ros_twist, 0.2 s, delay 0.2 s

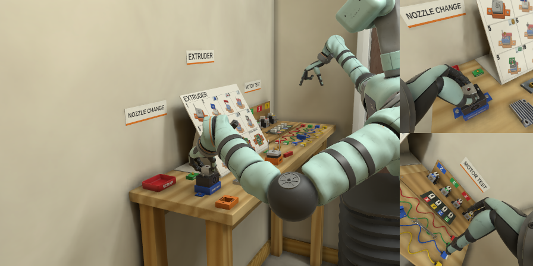R 293 -761 234, 0 0 -100, 97 -23 0, 61, tips 13 -11 103, 13 89 104, 5 37 63. L 579 77 69, -14 -52 -84, -97 26 0, 21, tips 13 -22 104, 18 -56 105, 3 -57 105. Base. Camera 295 1050 404, 29 -93 -22, -96 -29 -4

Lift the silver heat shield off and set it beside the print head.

right_twist: {linear: {x: 0.000, y: 0.000, z: 0.000}, angular: {x: 0.00, y: 0.00, z: 0.00}}
right_gripper: {position: 0.061}
right_thumb: {thumb_x: 0.000, thumb_y: 0.000, thumb_z: 0.000}
right_index: {index_x: 0.000, index_y: 0.000, index_z: 0.000}
right_middle: {middle_x: 0.000, middle_y: 0.000, middle_z: 0.000}
left_twist: {linear: {x: 0.000, y: 0.000, z: 0.000}, angular: {x: 0.00, y: 0.00, z: 0.00}}
left_gripper: {position: 0.006}
left_thumb: {thumb_x: 0.000, thumb_y: 0.000, thumb_z: 0.000}
left_index: {index_x: 0.000, index_y: 0.000, index_z: 0.000}
left_middle: {middle_x: 0.000, middle_y: 0.000, middle_z: 0.000}
cmd_vel: {linear: {x: 0.000, y: 0.000}, angular: {z: 0.00}}
